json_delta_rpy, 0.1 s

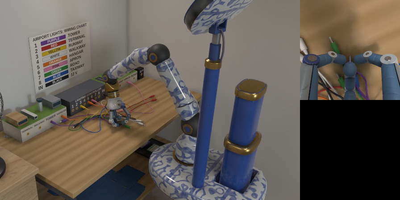R 454 26 11, -30 8 -95, 79 58 -20, 21, tips 0 -17 133, 15 9 133, 18 -10 96. Base. Camera -513 1217 960, 49 -74 -46, -82 -57 4

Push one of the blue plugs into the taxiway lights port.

{"arm": {"grip": 0.14}}
